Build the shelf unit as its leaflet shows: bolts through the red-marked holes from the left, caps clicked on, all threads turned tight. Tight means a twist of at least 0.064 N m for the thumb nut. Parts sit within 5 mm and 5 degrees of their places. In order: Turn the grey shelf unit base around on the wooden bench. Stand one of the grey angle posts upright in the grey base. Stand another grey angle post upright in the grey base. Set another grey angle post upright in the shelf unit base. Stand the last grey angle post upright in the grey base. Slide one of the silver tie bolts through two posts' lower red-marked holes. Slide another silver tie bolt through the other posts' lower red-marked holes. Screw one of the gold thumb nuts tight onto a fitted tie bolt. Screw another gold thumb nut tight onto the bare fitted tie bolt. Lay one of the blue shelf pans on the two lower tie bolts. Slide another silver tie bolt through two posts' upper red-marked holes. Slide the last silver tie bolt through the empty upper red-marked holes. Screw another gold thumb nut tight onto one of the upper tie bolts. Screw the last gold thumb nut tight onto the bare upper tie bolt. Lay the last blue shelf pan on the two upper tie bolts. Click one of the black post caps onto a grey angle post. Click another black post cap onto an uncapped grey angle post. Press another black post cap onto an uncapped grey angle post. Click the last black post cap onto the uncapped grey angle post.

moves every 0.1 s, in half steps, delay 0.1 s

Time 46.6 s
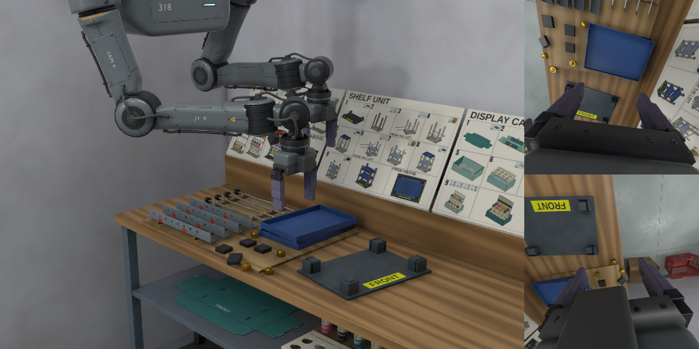C517 R519635642500600500427500432094e429581651 L539621717500600500573500568094e463574765

hold
R496498498496496498500 L502508496501502498500
R492496498494490494460 L505522491503504495460
R480504496488482489460 L509544482505510491460
R469512495481470485470 L515568472507516486460
R459524492474460484500 L515584458508520484500
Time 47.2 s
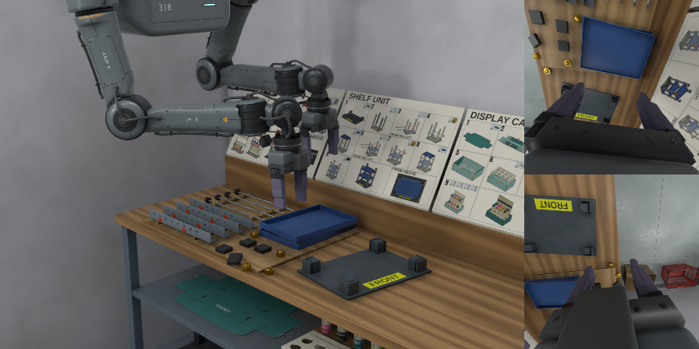C517 R516635642506600493435499424058e424582648 L540629714505600503577494564094e466574768

R455534495473454483500 L516592452508522484500
R451544494476450490500 L514594448507524488470
R449554494479448498500 L508596446506524492500
R454562494486446506500 L498588444502524501500
R459568492495446518500 L488578446496524512500
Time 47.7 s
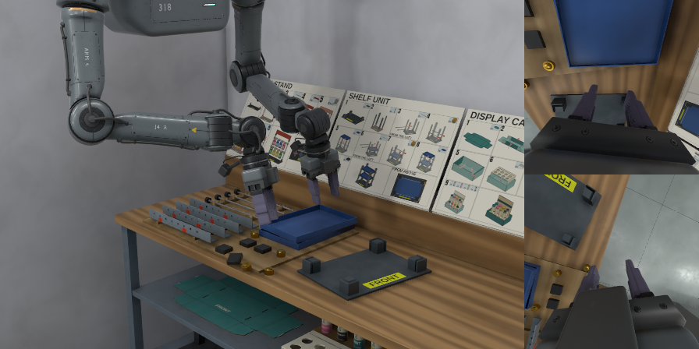C517 R502649640523595478481482404050e405580624 L544657700517598508588481543050e491578770

R468568497505452525500 L478558457494518520500
R479562500511458526500 L480532474492510519500
R488548501513468523500 L488514489494504511500
R492532503514480516500 L492504498497502505500
R497516501509490509500 L500500500
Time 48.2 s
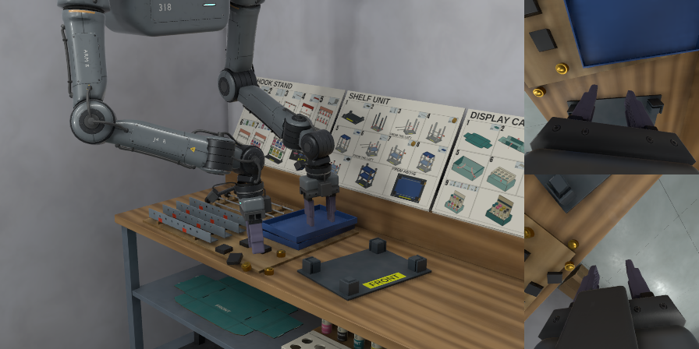C517 R496664640508599492519491402050e408582633 L539666693505600502594495535050e482582758

R498506499503496504500
hold
hold
hold
B504501503
B515502511
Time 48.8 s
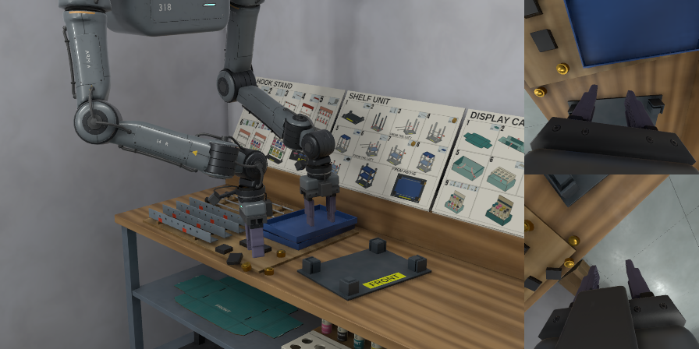C517 R496665639507600493521492403050e409582633 L539666693505600502594495535050e482582757

B529504522
B542506532
B551508540
B556509544
B558509544
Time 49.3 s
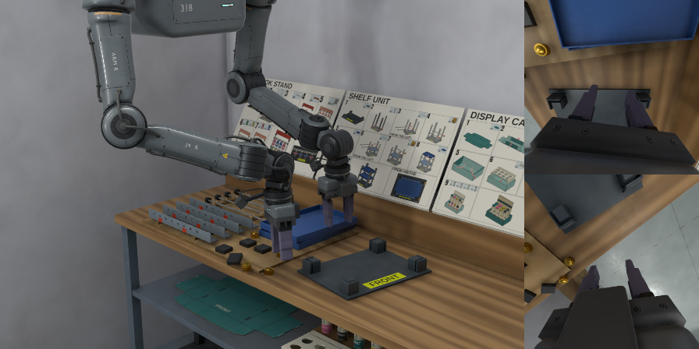C517 R516665634507600494530492405050e430582620 L554666692505600503590495543050e490582750

B555509542
B548508538
B538506530
R496502503 B526504520
B511501509
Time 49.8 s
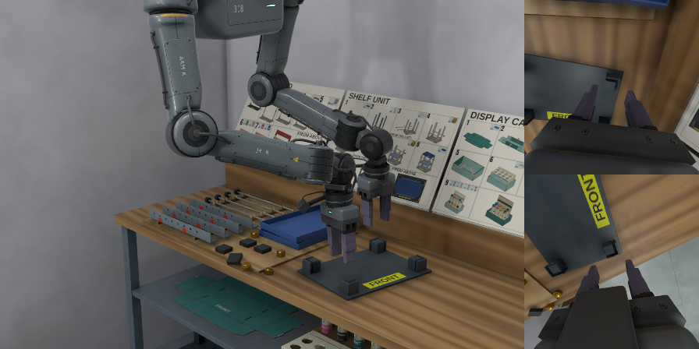C517 R549665629508600495544492411050e466582602 L578666692504600503582495557050e506582740

hold
hold
hold
hold
hold
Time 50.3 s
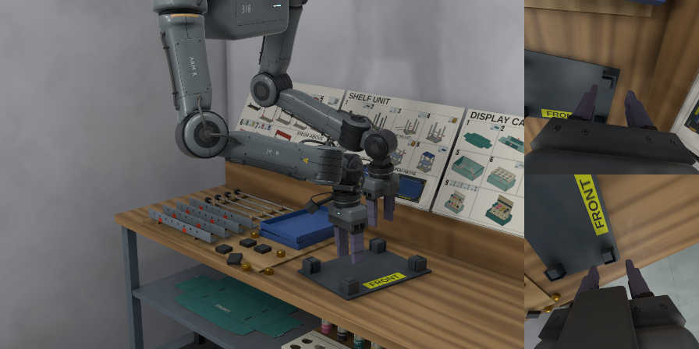C517 R552665629508600495545492411050e469582601 L580666692504600503581495558050e507582740

hold
R500510500502494505500 L496506498498502504500
R499520502506488510500 L491514495494504506500
R499522502508486511500 L491520495494504506500
R497522501504486509500 L495520497
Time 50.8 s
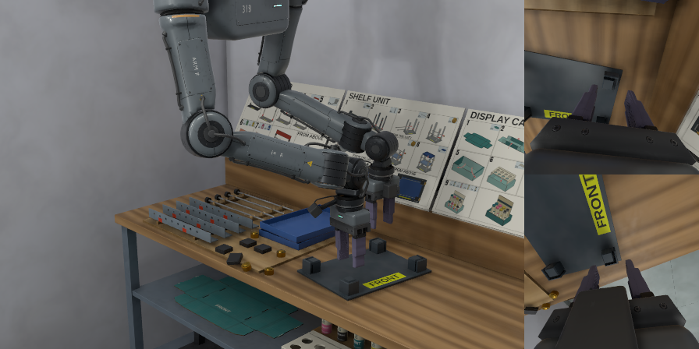C517 R552668630502600499552498415050e473582604 L578668692500600501583499556050e506582736

R499514502502492505500 L498512499499502502500
hold
hold
hold
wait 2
R498512499500498500500 L500514500
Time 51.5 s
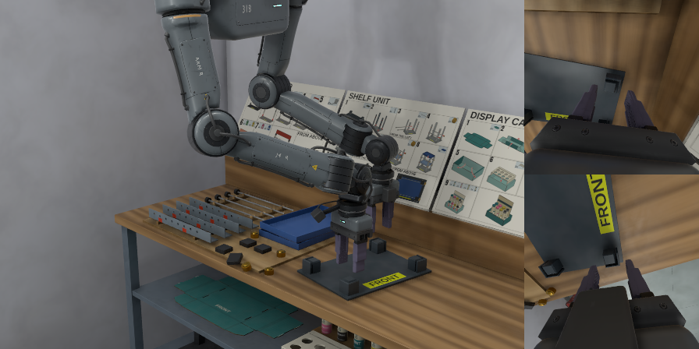C517 R551670630500600500555500417050e475582604 L578670691500600500583500555050e506582735

R498526499 L502526501
R501534498 L502534501
R502538501 L501536503499500497500
R500536500 L499536502
R497532501 L500534500500500500500
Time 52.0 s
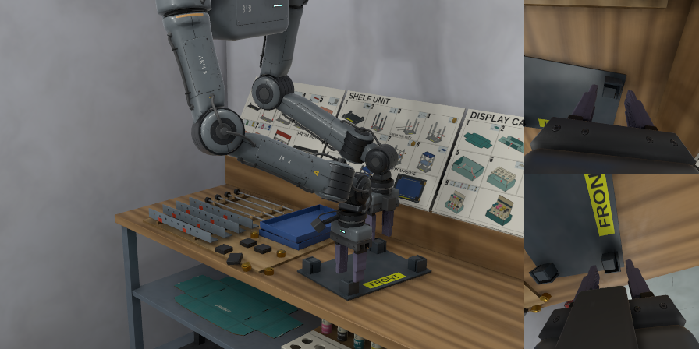C517 R551677630500600500556500417050e478581604 L578677692500600500583500555050e508583734

R500528500 L501528498
R503524499 L500522500
R500514500 L499514502
hold
R500500500
